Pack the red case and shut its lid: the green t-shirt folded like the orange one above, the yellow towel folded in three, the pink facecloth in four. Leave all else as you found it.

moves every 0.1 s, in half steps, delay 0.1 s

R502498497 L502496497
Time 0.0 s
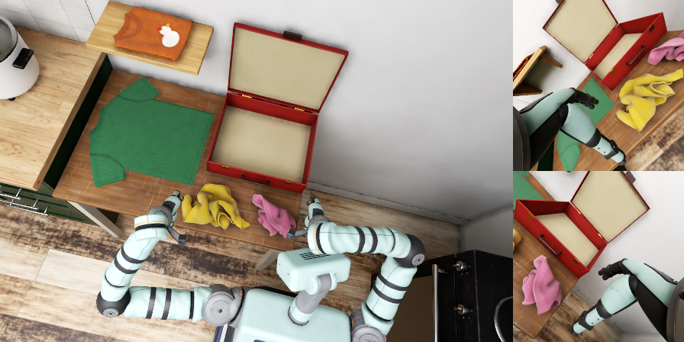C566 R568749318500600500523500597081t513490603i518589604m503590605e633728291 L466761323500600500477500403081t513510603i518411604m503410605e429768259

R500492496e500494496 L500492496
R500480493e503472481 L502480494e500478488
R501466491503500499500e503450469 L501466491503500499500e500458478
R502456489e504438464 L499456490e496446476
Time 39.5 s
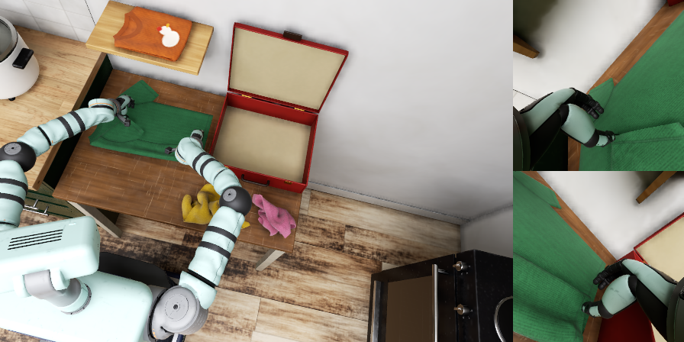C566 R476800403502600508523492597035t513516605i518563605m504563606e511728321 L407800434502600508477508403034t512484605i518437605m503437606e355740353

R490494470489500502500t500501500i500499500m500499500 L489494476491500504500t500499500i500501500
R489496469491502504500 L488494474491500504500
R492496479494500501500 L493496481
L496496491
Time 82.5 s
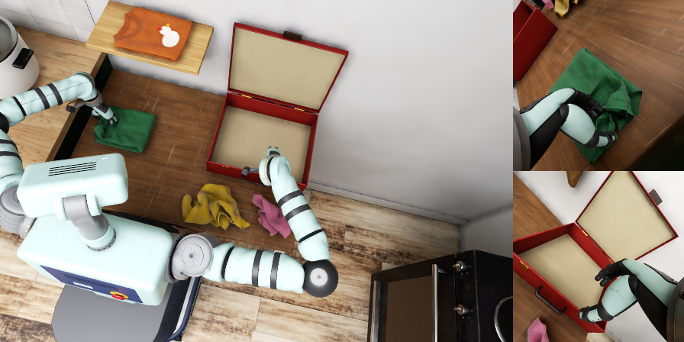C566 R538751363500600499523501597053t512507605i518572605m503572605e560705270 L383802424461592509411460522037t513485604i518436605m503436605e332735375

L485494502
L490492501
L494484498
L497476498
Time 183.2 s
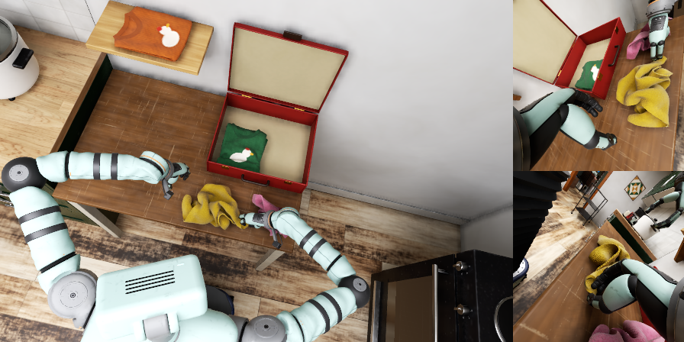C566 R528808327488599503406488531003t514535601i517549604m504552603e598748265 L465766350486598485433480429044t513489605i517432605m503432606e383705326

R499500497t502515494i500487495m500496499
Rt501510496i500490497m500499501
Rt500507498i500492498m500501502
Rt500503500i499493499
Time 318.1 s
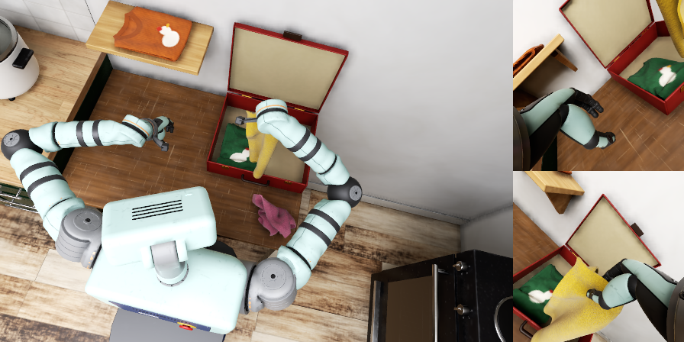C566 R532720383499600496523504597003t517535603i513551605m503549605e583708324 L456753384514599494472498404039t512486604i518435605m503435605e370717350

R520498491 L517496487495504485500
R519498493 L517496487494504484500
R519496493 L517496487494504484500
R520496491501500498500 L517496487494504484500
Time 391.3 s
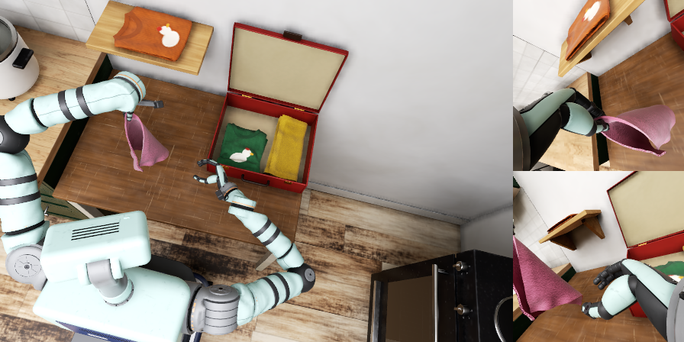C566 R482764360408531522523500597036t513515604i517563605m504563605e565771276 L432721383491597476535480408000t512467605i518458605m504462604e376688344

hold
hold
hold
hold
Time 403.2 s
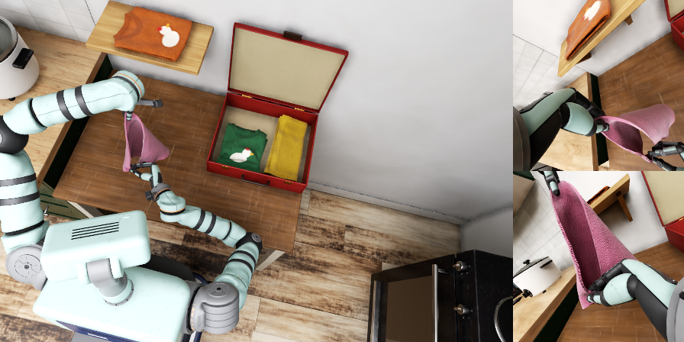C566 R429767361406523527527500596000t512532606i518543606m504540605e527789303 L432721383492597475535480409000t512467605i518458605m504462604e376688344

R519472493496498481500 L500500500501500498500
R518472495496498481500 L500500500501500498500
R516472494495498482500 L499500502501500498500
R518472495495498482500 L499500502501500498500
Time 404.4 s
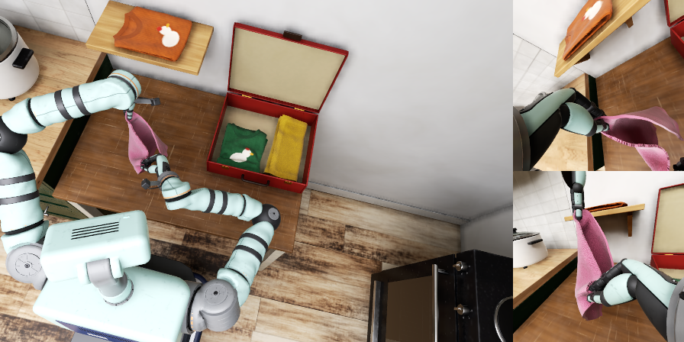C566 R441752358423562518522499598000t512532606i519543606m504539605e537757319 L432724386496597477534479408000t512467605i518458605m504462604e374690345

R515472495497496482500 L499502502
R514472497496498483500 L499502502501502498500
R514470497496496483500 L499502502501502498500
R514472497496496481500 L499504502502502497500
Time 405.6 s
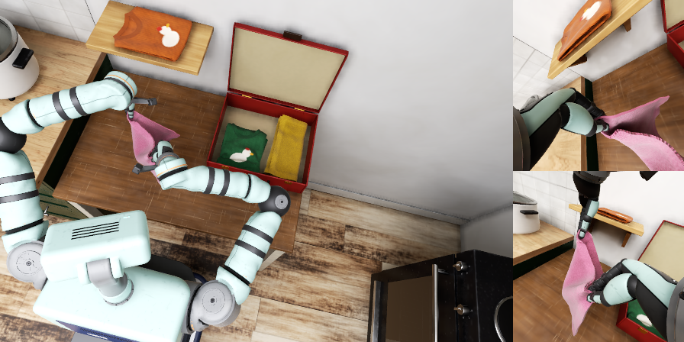C566 R451737359454589507514499599000t513532606i519543606m504539605e537724322 L431728389501598479530480407000t512467605i518458605m504462604e370695347

R510476499499492483500 L500506500500502496500
R510478499501492484500 L502506501500502496500
R510480499501490484500 L502508501502502497500
R510480499499490483500 L502510501503502495500
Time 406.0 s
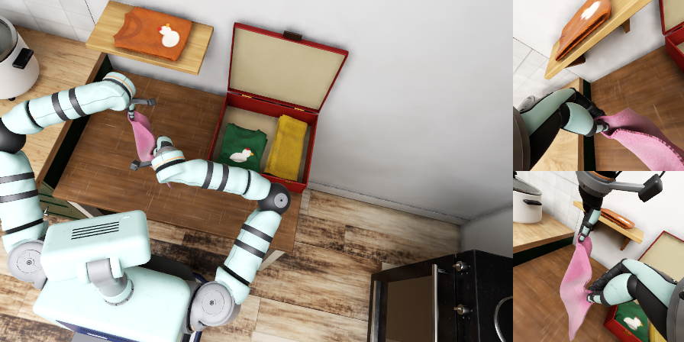C566 R453732359468595503506499600000t513532606i519543606m504539605e536716321 L431731390504598480528480406000t512467605i518458605m504461604e369698348

R510478499499492483500 L500508500502500494500
R508480498501492484500 L500508500500500496500
R508480498501490484500 L500510500502502497500
R509482501499490483500 L500510500502502497500
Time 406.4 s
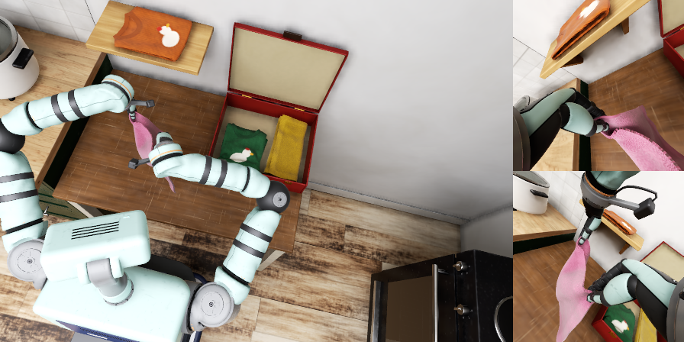C566 R456729359480598501499499600000t512532606i519543606m504539604e534711321 L432733391507598481527480406000t512467605i518458605m504461604e367700348

R507482500499490483500 L502510501500502496500
R507484500500492486500e489492502 L502510501500502496500
R504488498501496491500e492502505 L500504500502500497500
Re498506503 L499500497501500498500
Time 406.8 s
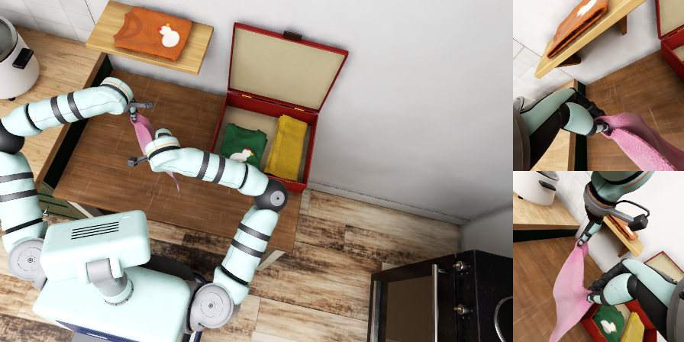C566 R457726360490599500494500600000t512532606i519543606m504539604e532708321 L432736392510598481526480406000t512467605i518458605m504461604e365702349

hold
hold
hold
hold
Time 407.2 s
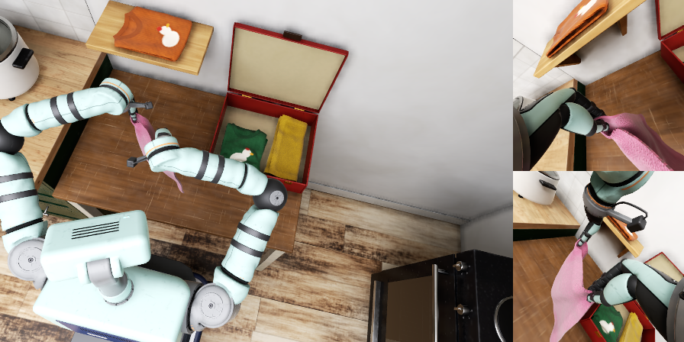C566 R457726359490600500493499600000t512532606i519543606m504539604e532708321 L432736392510598482525480405000t512467605i518458605m504461604e365703349

L502496497
L504496498
hold
hold
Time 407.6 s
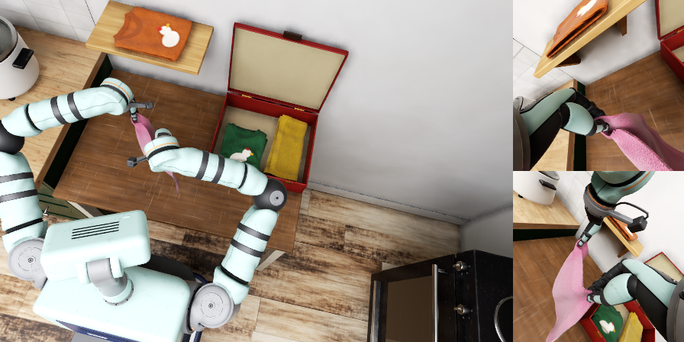C566 R457726360490600500494499600000t512532606i519543606m504539604e532708321 L432736392510598482526480406000t512467605i518458605m504461604e365703349

hold
hold
hold
hold
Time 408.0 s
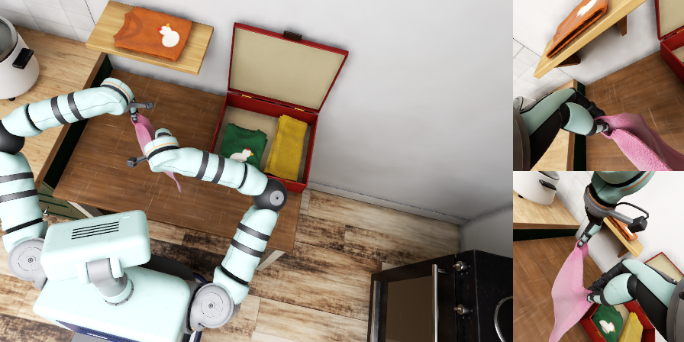C566 R457726359490600500494499600000t512532606i519543606m504539604e532708321 L432736392510598482526480405000t512467605i518458605m504461604e365703349

hold
hold
hold
hold
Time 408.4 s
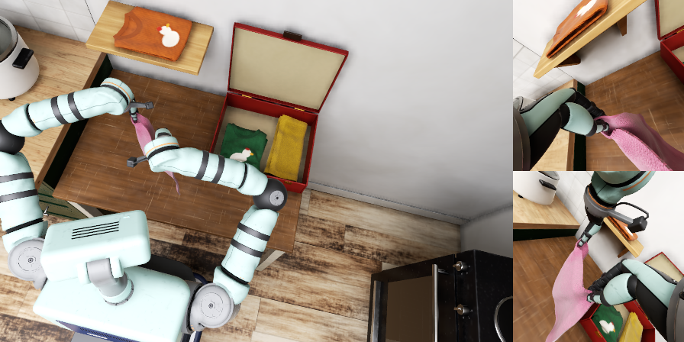C566 R457726360490600500494499600000t512532606i519543606m504539604e532708321 L432736392510598482526480405000t512467605i518458605m504461604e365703349

Lt505471486i497518491m500506496
Lt503486494i499506497m500498499
Lt501501499i499494500m500489501
Lt501507500i499489501m500489501
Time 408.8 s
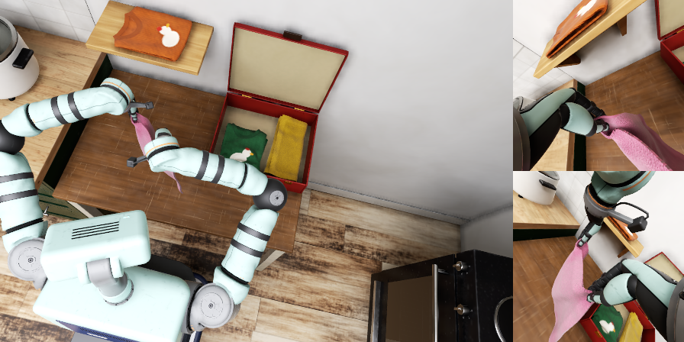C566 R457726359490600500494499600000t512532606i519543606m504539604e532708321 L432736392510598482526480405000t512467605i519457606m502459604e365703349

Lt501508500i499488500m501488501
Lt501507500i499491499m501493500
Lt500503500i500498499m501497500
Li500501500
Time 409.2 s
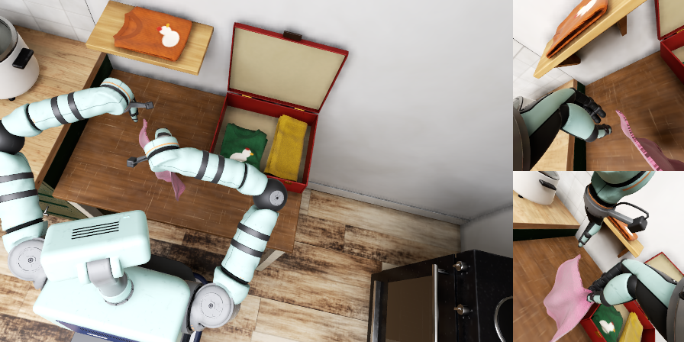C566 R457726360490600500494499600000t512532606i519543606m504539604e532708321 L432736392510598482525480405015t513474605i517446605m504447605e365703349

Lt500505500i500497500m500496500
Lt500506500i500495500m500494500
Lt500505500
hold
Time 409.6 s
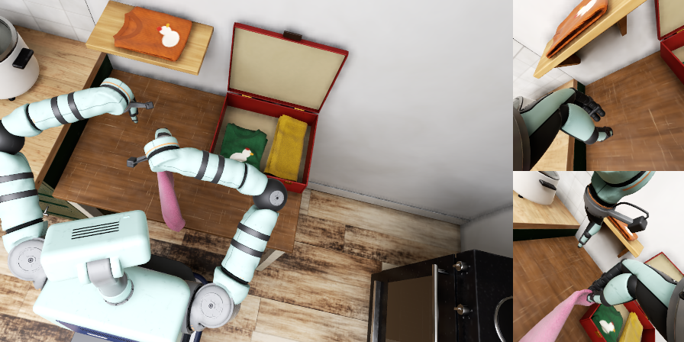C566 R457726359490600500494499600000t512532606i519543606m504539604e532708321 L432736392510598482525480405023t513479605i517443605m504443605e365703349

hold
Lm500501500
Lt500505500i500495500m500496500
hold
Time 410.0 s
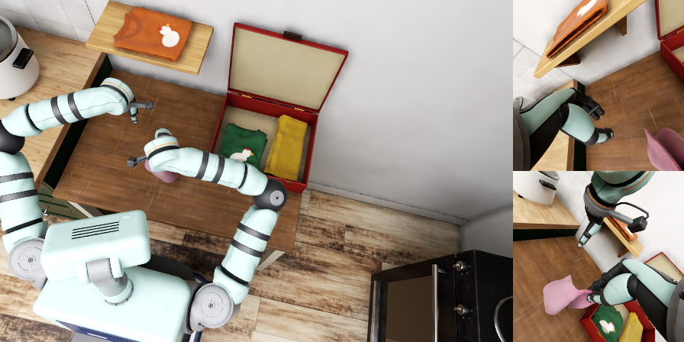C566 R457726360490600500494499600000t512532606i519543606m504539604e532708321 L432736392510598482525480405026t512480605i517441605m504441605e365703349

hold
hold
hold
hold
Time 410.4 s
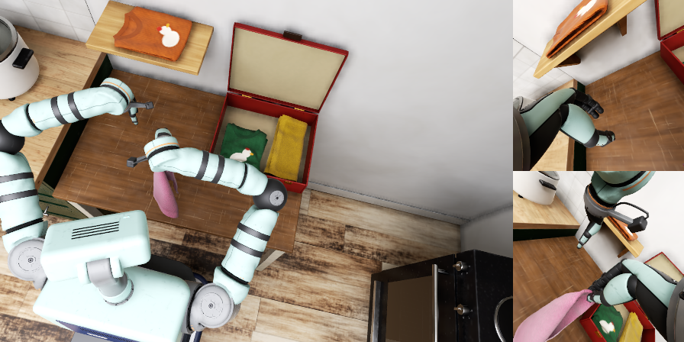C566 R457726359490600500494499600000t512532606i519543606m504539604e532708321 L432736392510598482525480405035t512484605i517437605m504437605e365703349

L487494501503504495500
L470488507506508487500
L459486509509510482500
L458486511510512480500
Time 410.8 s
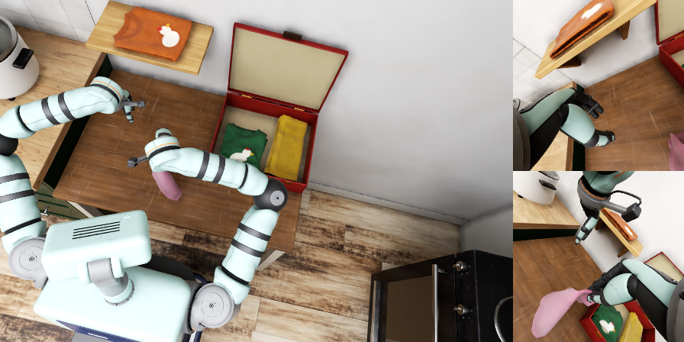C566 R458726359490600500494499600000t512532606i519543606m504539604e532708321 L427735393517597485519482404035t512484605i517437605m504437605e357706347

L465490506508512479500
L475496503507512478500
L480500502506512480500
L481504500504512479500
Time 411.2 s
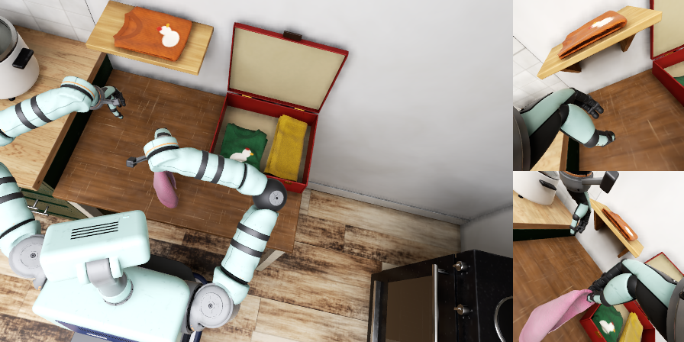C566 R457726359490600500494499600000t512532606i519543606m504539604e532708321 L421734395530595488509485402035t512484605i517437605m504437605e348710344

L483508496502510478500
L483512496502510478500
L484514495502512478500
L485516493502512478500
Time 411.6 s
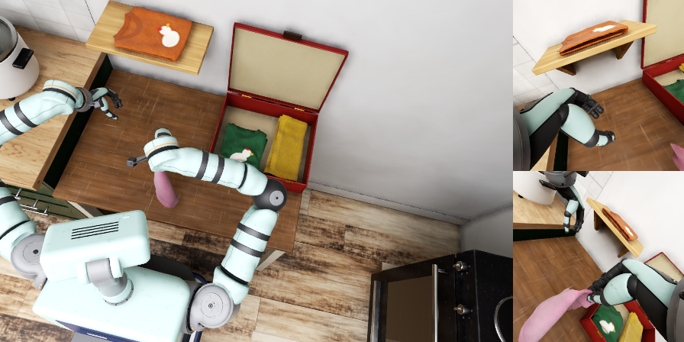C566 R457726360490600500494499600000t512532606i519543606m504539604e532709321 L418736395544589487498487401035t512484605i517437605m504437605e339716338

L486518491502512478500
L489520491502512478500
L489520491502510478500
L489522491502510478500
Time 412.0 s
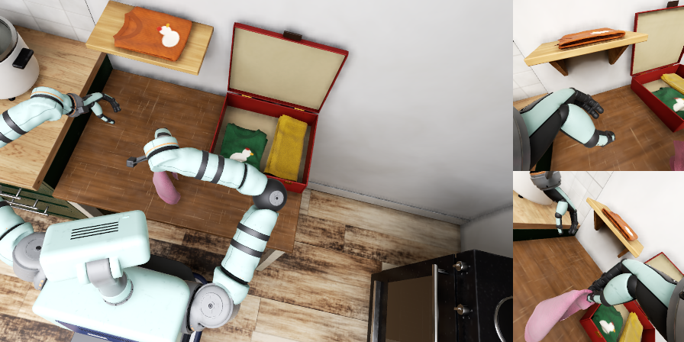C566 R457726360490600500494499600000t512532606i519543606m504539604e532709321 L415741394557580484487490401035t512484605i517437605m504437605e331720332

L492522490502512478500
L495522490502512478500
L498522489501510477500
L500522488498510477500
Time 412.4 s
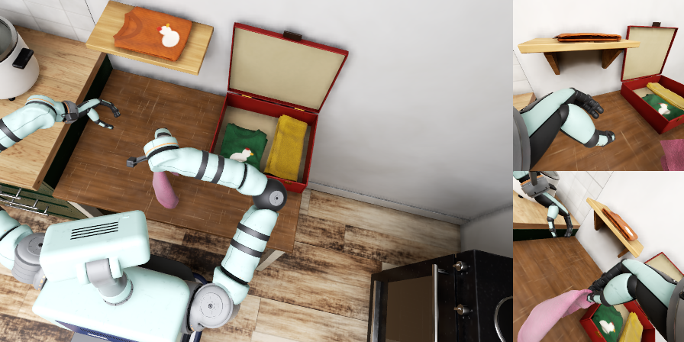C566 R457726360490600500494499600000t512532606i519543606m504539604e532709321 L413746392569570480477495403035t512484605i517437605m504437605e326724326

L503522488495510478500
L504522486493510477500
L508524484495510478500
L511526483495510478500
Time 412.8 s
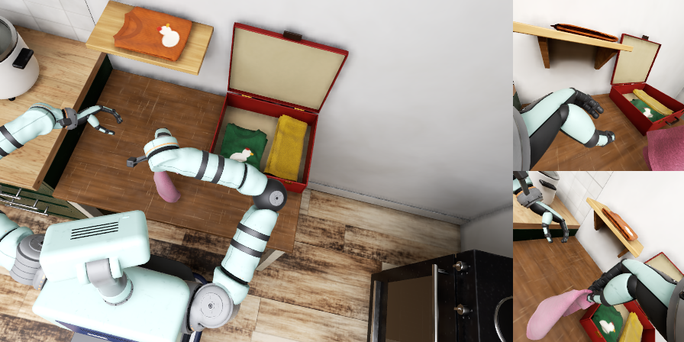C566 R457726360490600500494499600000t512532606i519543606m504539604e532709321 L414751389578556472469496405035t512484605i517437605m504437605e324730324

L512528481495510478500
L513528480495510478500
L516528479495510478500e507576500
L518528479495510478500e513590499
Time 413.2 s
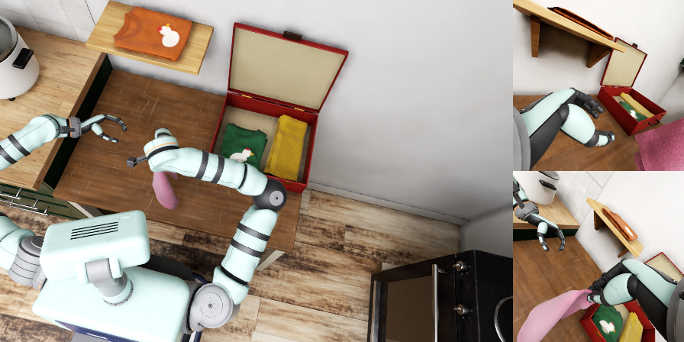C566 R457726360490600500494499600000t512532606i519543606m504539604e532709321 L417758386584541464462498408035t512484605i517437605m504437605e323740323

L513520483496506483500e513570499
L508508491498502492500e507532500
hold
L502496497
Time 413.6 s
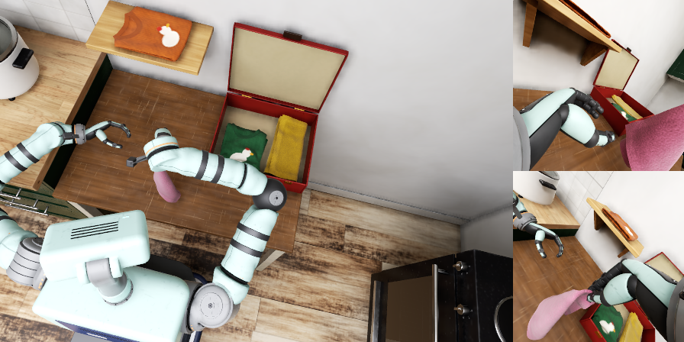C566 R457726360490600500494499600000t512532606i519543606m504539604e532708321 L419761383586531460458500409035t512484605i517437605m504437605e325753322

hold
hold
hold
hold
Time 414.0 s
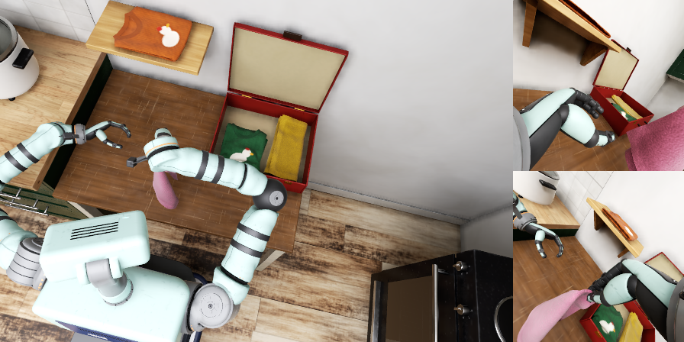C566 R457726360490600500494499600000t512532606i519543606m504539604e532709321 L419761383586531460458500409035t512484605i517437605m504437605e325753322

hold
hold
hold
hold
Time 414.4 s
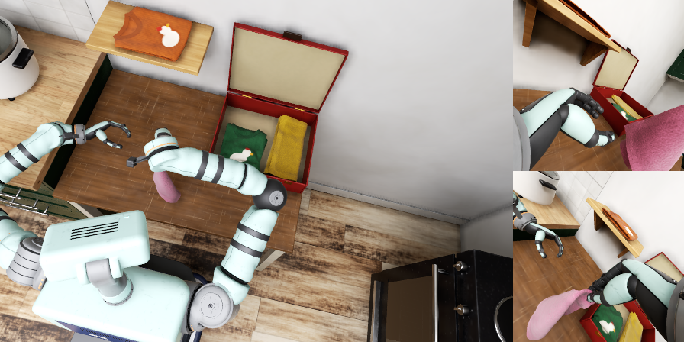C566 R457726360490600500494499600000t512532606i519543606m504539604e532709321 L419761383586531460458500409035t512484605i517437605m504437605e325753322

hold
hold
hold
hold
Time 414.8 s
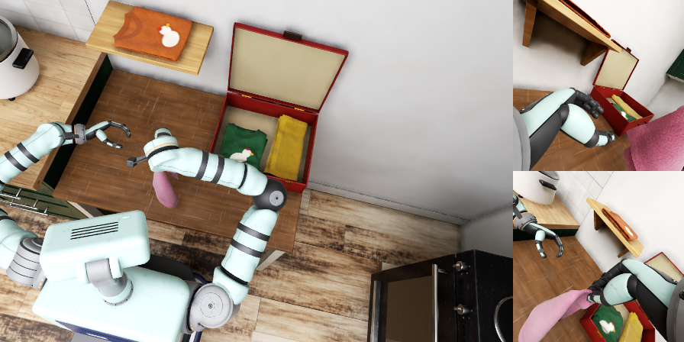C566 R457726360490600500494499600000t512532606i519543606m504539604e532709321 L419761383586531460458500409035t512484605i517437605m504437605e325753322

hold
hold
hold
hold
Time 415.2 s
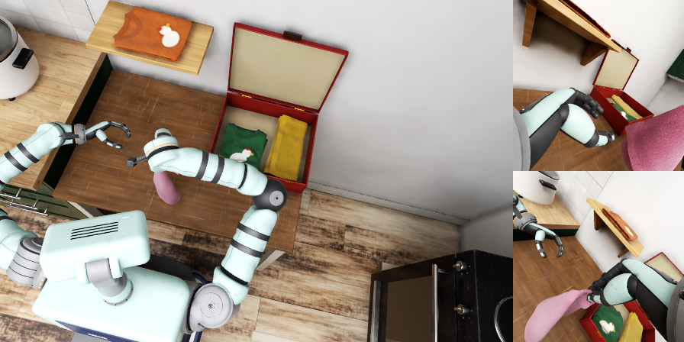C566 R457726360490600500494499600000t512532606i519543606m504539604e532709321 L419761383586532460458500409035t512484605i517437605m504437605e325753322

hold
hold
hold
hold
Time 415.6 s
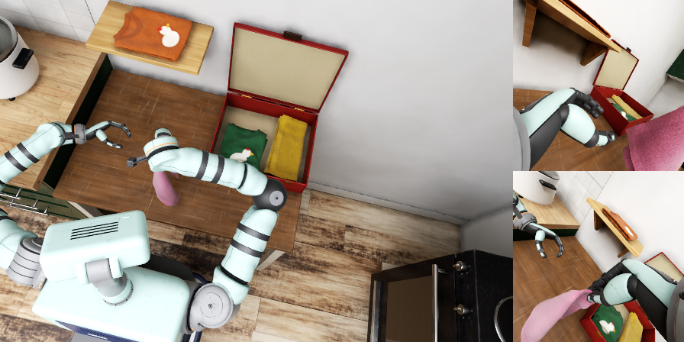C566 R457726360490600500494499600000t512532606i519543606m504539604e532709321 L419761383586531460458500409035t512484605i517437605m504437605e325753322

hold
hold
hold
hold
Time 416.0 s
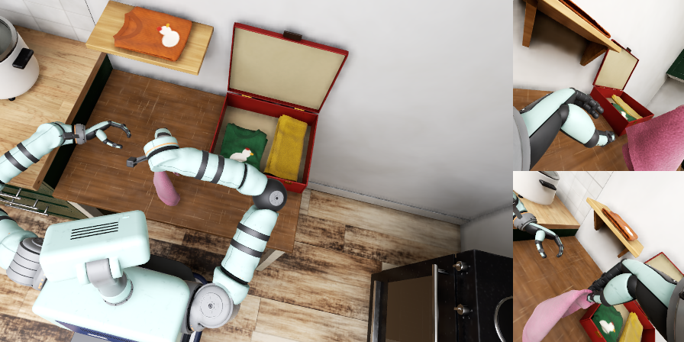C566 R457726360490600500494499600000t512532606i519543606m504539604e532709321 L419761383586531460458500409035t512484605i517437605m504437605e325753322

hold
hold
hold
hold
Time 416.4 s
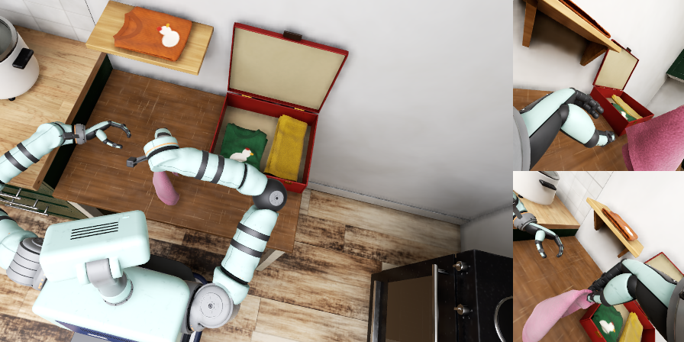C566 R457726360490600500494499600000t512532606i519543606m504539604e532709321 L419761383586531460458500409035t512484605i517437605m504437605e325753322

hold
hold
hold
R504494498501488498500
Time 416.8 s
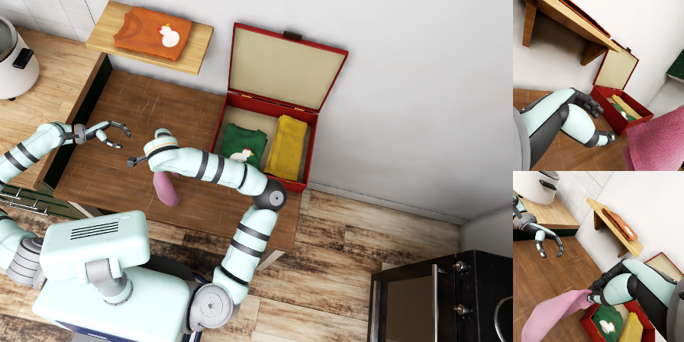C566 R457726360490600500494499600000t512532606i519543606m504539604e532709321 L419761383586531460458500409035t512484605i517437605m504437605e325753322

R504492500501478498500
R504492500501476498500
R504492498502476497500
R504492498504476498500
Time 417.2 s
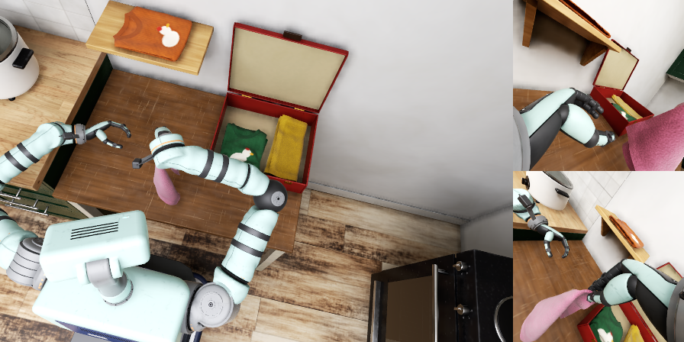C566 R458725360492600499478499598000t512532606i519543606m504539604e533712322 L419761383586532460458500409035t512484605i517437605m504437605e325753322

R503492499503476499500
R503492499501478498500
R504492500502478497500
R503492499502476497500
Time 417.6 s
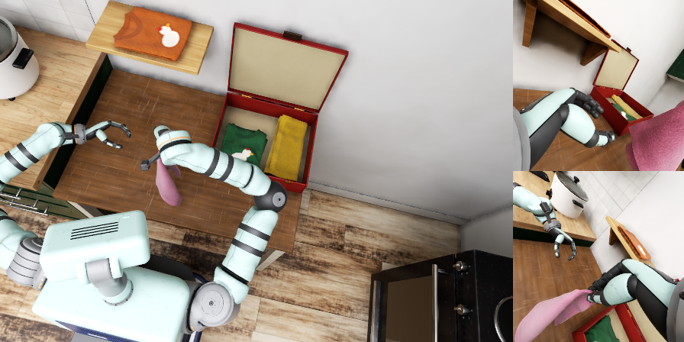C566 R458724360494600500461498592000t512532606i519543606m504539604e534716322 L419761383586532460458500409035t512484605i517437605m504437605e325753322

R504492498501476498500
R506492499501476498500e496526507
R504492500504476498500
R503492499504476498500
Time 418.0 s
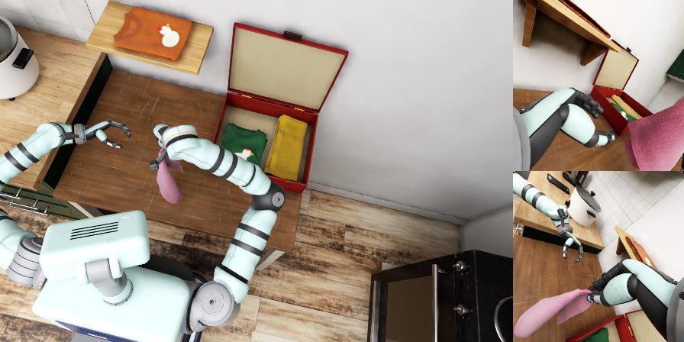C566 R459723361496600500443497582000t512532606i519543606m504539604e533721324 L419761383586532460458500409035t512484605i517437605m504437605e325753322

R504492498501476498500
R504492498501476498500
R503492499502476497500
R503492499502476497500
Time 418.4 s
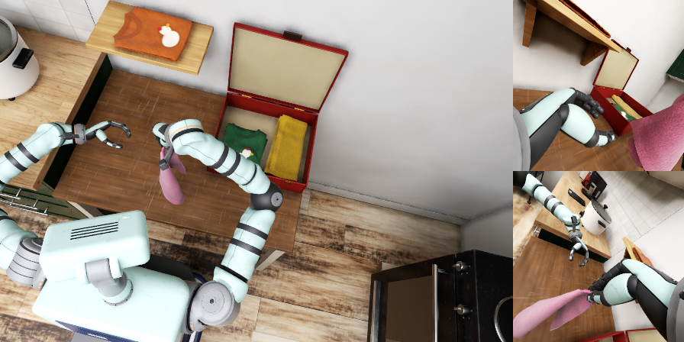C566 R459722361497600501430497572000t512532605i519543606m504539604e532723324 L419761383586531460458500409035t512484605i517437605m504437605e325753322

R504490500501476498500
R506492499501476498500
R504492498502478497500
R504492498504478498500e486510508
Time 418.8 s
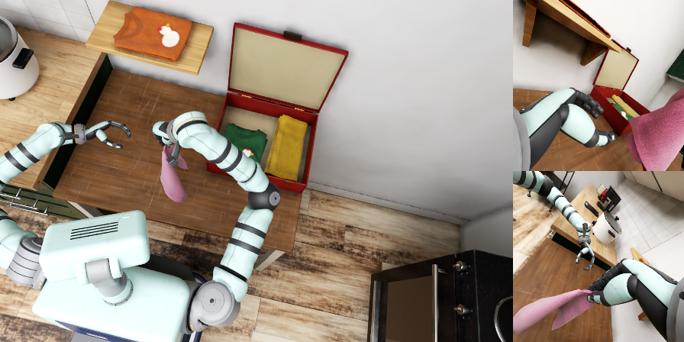C566 R460720362500600502417499556000t512532605i519543606m504539604e530724325 L419761383586532460458500409035t512484605i517437605m504437605e325753322

R504492498504476498500e483512508
R504492500501476498500
R503492499501476498500
R504492498502476497500
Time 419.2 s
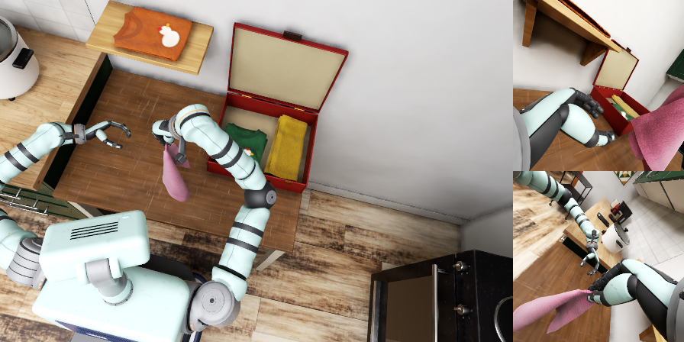C566 R461719362500600504408499540000t512532605i519543606m504539604e527726326 L419761383586532460458500409035t512484605i517437605m504437605e325753322

R504492498502478497500
R504494498501486498500
hold
hold
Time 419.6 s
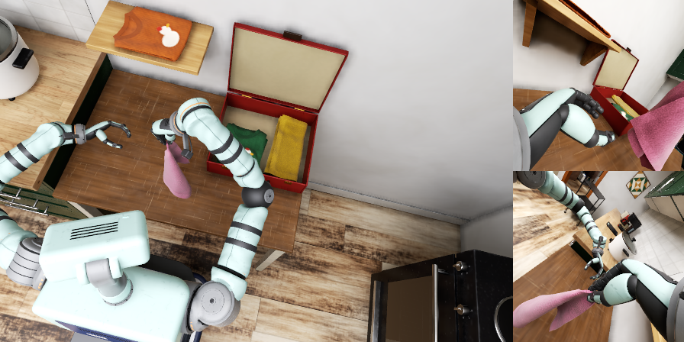C566 R461719363502600505404500529000t512532605i519543606m504539604e526725327 L419761383586531460458500409035t512484605i517437605m504437605e325753322

hold
hold
hold
hold
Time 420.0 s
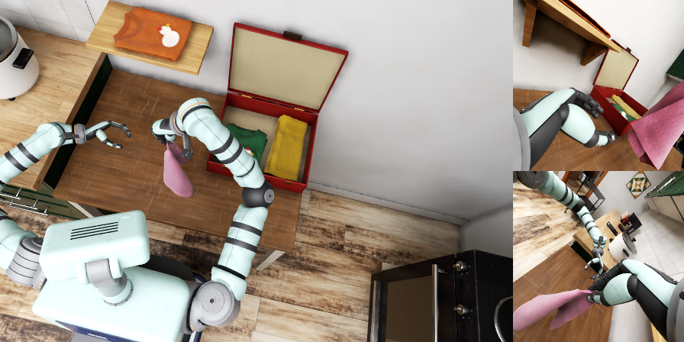C566 R461719363502600505404500529000t512532605i519543606m504539604e526725327 L419761383586532460458500409035t512484605i517437605m504437605e325753322

hold
hold
hold
hold
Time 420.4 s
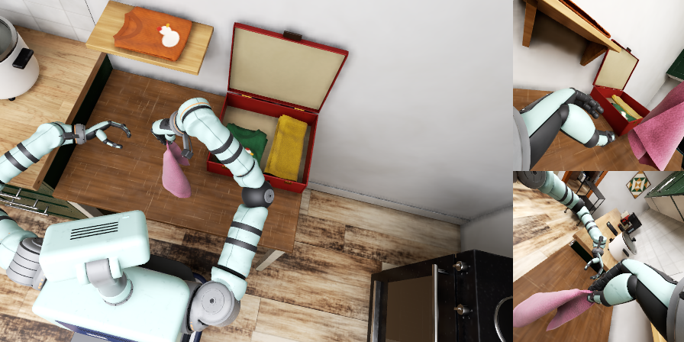C566 R461719363502600505404500529000t512532605i519543606m504539604e526725327 L419761383586532460458500409035t512484605i517437605m504437605e325753322

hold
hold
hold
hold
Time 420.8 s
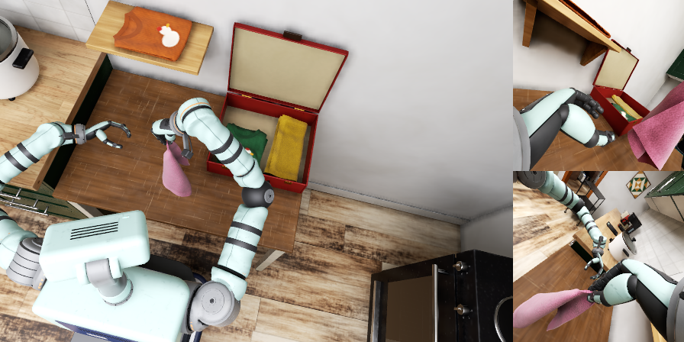C566 R461719363502600505404500529000t512532605i519543606m504539604e526725327 L419761383586531460458500409035t512484605i517437605m504437605e325753322

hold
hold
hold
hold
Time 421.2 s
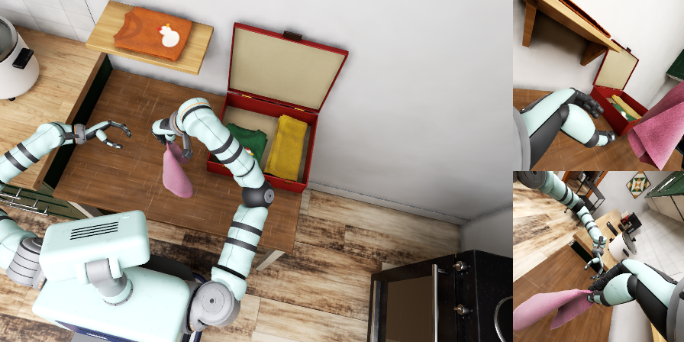C566 R461719363502600505404500529000t512532605i519543606m504539604e526725327 L419761383586531460458500409035t512484605i517437605m504437605e325753322

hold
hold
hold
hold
